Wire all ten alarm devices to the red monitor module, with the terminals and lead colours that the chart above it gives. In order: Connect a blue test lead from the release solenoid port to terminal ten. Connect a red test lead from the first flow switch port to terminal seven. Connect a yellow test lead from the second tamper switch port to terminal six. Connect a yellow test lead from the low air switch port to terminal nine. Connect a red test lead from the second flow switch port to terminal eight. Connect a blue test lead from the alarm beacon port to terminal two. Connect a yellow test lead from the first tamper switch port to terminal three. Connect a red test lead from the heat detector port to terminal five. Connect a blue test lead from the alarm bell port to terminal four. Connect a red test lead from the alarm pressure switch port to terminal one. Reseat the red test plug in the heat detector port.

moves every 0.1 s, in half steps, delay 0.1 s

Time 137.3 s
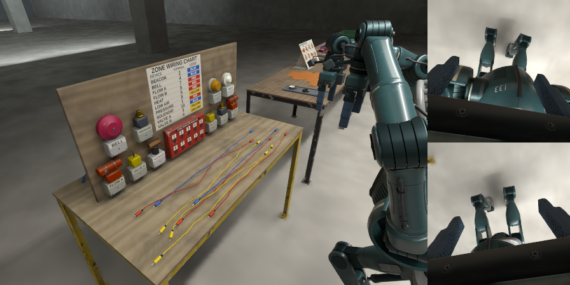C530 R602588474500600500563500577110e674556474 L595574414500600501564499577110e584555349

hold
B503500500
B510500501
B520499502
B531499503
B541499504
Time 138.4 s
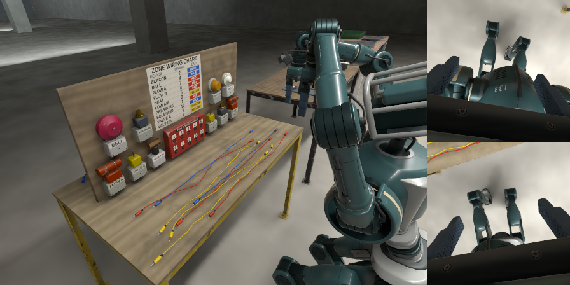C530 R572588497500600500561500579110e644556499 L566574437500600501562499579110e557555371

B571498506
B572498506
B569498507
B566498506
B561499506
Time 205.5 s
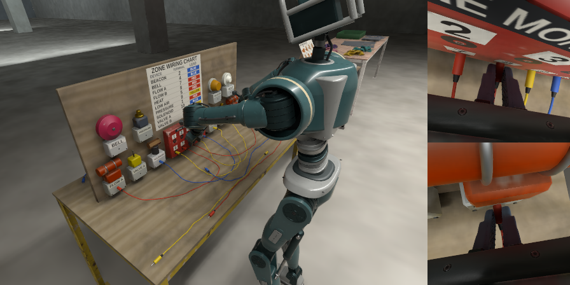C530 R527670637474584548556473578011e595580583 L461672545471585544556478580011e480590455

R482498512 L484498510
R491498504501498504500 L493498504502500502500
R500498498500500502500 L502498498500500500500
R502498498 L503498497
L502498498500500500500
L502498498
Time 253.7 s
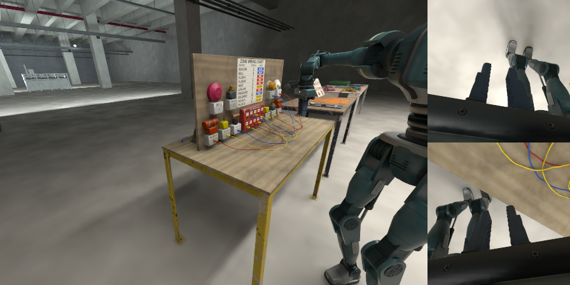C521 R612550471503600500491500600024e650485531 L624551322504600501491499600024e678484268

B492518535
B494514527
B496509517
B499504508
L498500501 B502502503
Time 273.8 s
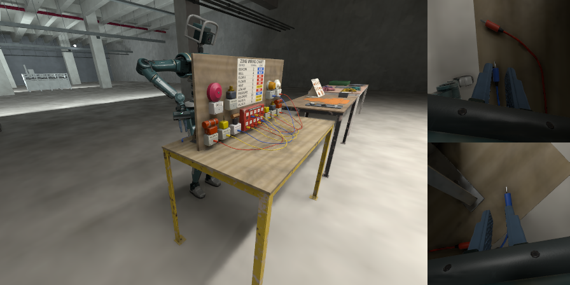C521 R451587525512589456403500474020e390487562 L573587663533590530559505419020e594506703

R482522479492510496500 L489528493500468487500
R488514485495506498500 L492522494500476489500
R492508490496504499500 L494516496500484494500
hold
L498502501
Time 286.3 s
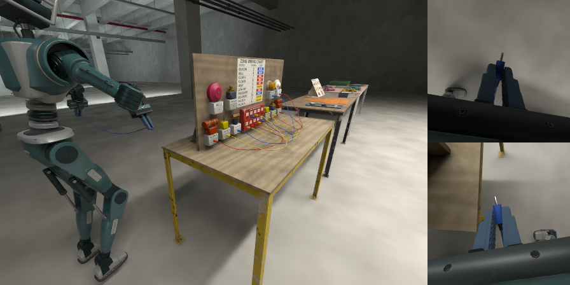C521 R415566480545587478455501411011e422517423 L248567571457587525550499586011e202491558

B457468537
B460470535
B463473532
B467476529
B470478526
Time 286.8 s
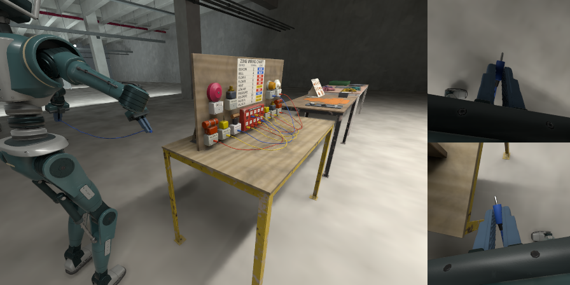C521 R417566469547587484466501406011e430517414 L240567538454587520539499592011e195491520

B474481523
B477484520
B481487516
B485490512
B489492509
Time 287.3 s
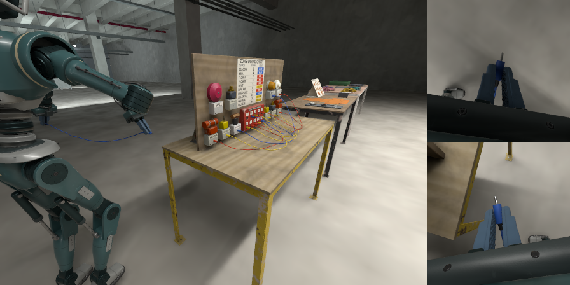C521 R418566463548587487473501404011e435517409 L237567520453587517533499594011e193491500

B493495506
hold
B500499498
B501496493
B501493488
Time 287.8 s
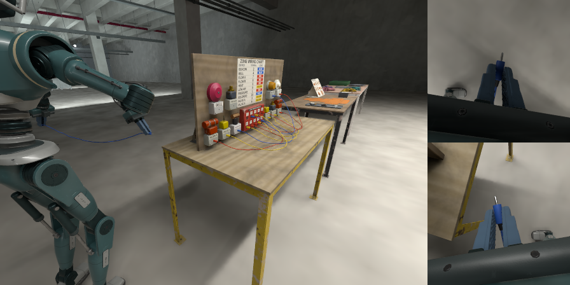C521 R419565462548587487473501404011e436517407 L237567518453587517533500594011e194491497

B500490483
B500488479
B500485475
B501482470
B501479466
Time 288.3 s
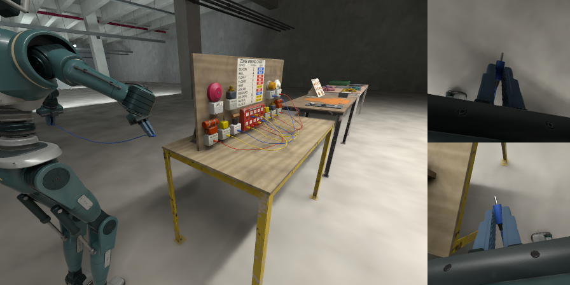C521 R428566451547587484465501406011e441517395 L252567522455587520540500592011e207491504

B501477462
B501475458
B501474454
B501471450
B500469447
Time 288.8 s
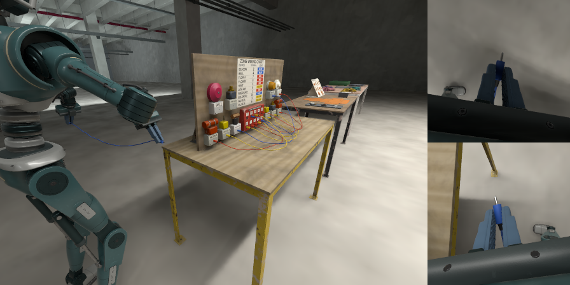C521 R444566428544587476451501413011e448517370 L281567525458587527554500584011e234491515

B500467444
B500465441
B501464439
B501463437
B501462434
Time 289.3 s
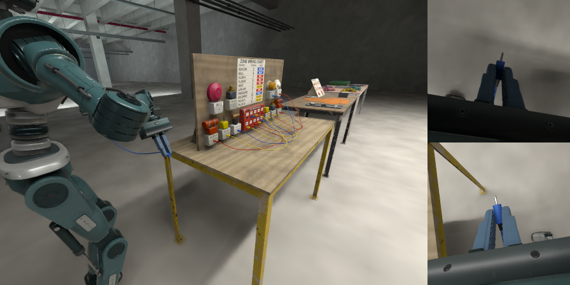C521 R459566392538587468434501425011e451517336 L321567523465587535571500571011e272491523

B500460432
B500459430
B500459430
B500458429
B500458429
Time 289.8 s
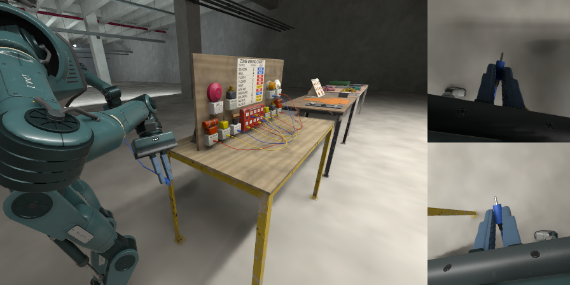C521 R466566348529587459417501444011e444517295 L365567509475587543586500551011e318491521

B500458428
B500459429
B500459430
B500459431
B501459431
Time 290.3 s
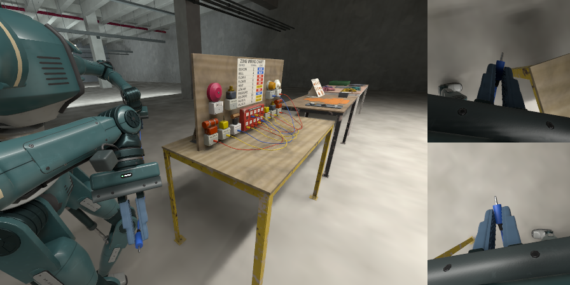C521 R462566302517587453406501467011e427517257 L405567484487587548596500527011e363491507

B501460432
B500462434
B500463436
B500464438
B501465440
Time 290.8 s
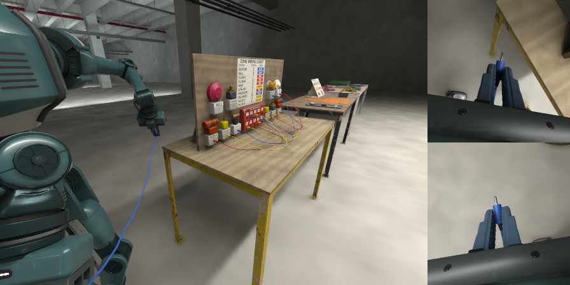C521 R448566262506587450400501490011e404517226 L435567452499587550600500504011e400491485

B501467443
B501469447
B501471451
B501473454
B501475457
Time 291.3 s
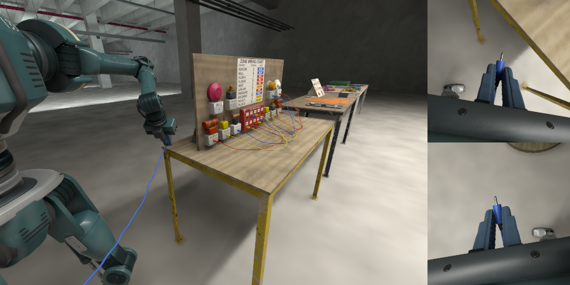C521 R430566233496587450400501509011e380517207 L454567422508587549599500485011e426491461

B500477461
B500480466
B501482470
B501485474
B501487478
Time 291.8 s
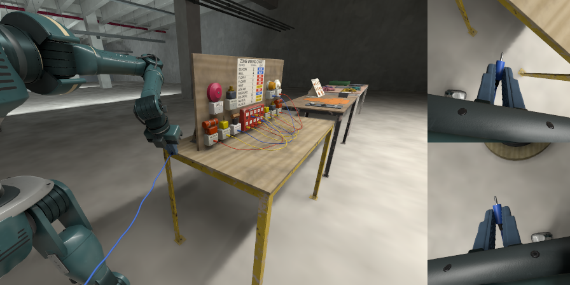C521 R416566217490587451402501521011e363517196 L463567401514587548596500473011e439491443

B500490483
B500493488
B500496493
hold
B503499501
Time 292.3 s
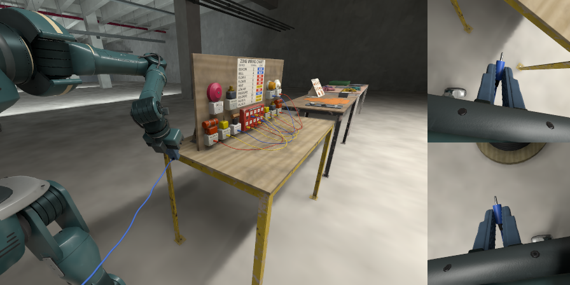C521 R411566212488587452403501525011e357517194 L465567394516587547595500469011e443491437

B507499504
B512497507
B517496510
B522495512
B526495514
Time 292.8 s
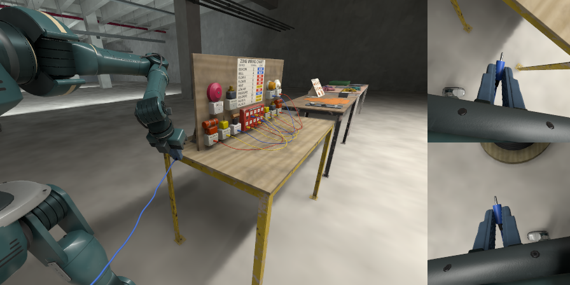C521 R420566210490587451403501522011e367517190 L469567394515587547596499471011e446491436

B530494517
B535493520
B539492523
B543491525
B547490527
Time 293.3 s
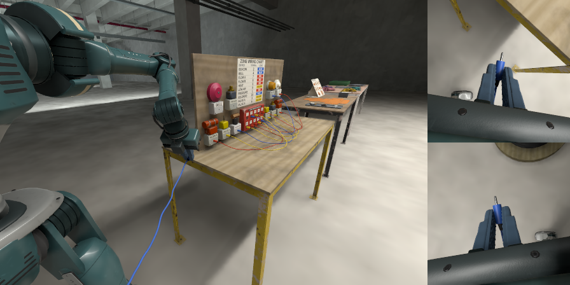C521 R445566205493587451401501515011e394517182 L480567392511587548598499479011e454491433

B551490529
B554490531
B558489533
B561488535
B564488536
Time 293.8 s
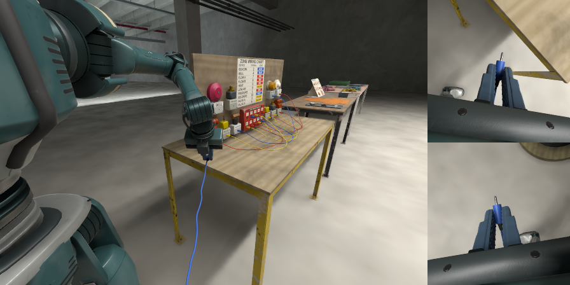C521 R485566202499587450400501504011e436517172 L498567391505587549599499490011e467491429

B566487538
B569487539
B571487540
B572487541
B574486543
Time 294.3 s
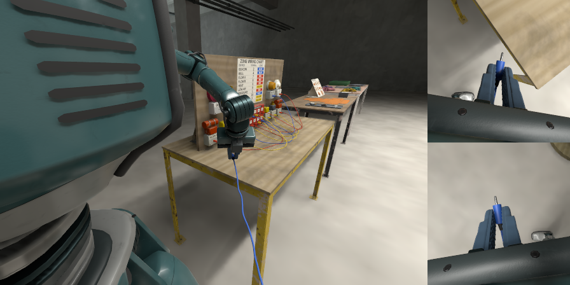C521 R534566204506587450401501490011e490517168 L520567393498587550600499504011e484491426

B576486543
B576486543
B577486544
B577486544
B577486544
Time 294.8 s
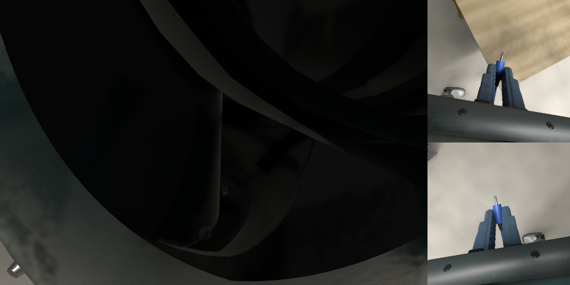C521 R588566214514587452403501474011e550517172 L544567399490587549598499520011e503491426

B577486544
B576486544
B576486543
B575486542
B573486541
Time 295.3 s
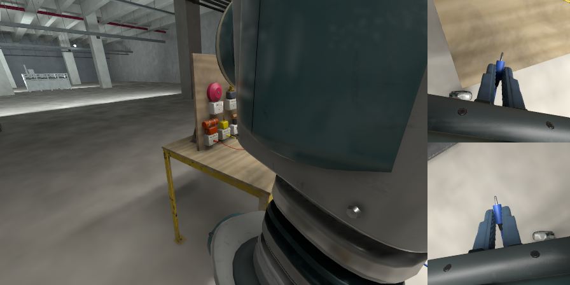C521 R639566233521587455409501459011e608517185 L566567409483587547594500535011e522491429

B571487541
B568487540
B567488538
B564488537
B562488535
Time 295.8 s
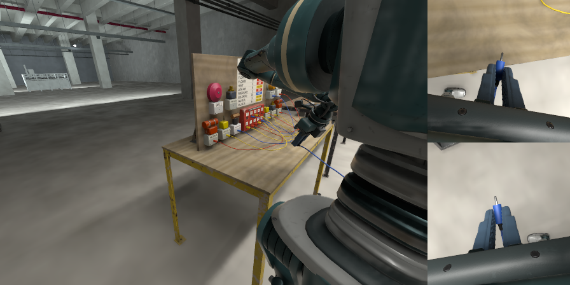C521 R681566257527587458415501447011e658517205 L585567420476587544588500548011e538491434

B558488534
B555489531
B551490529
B548491527
B544491525
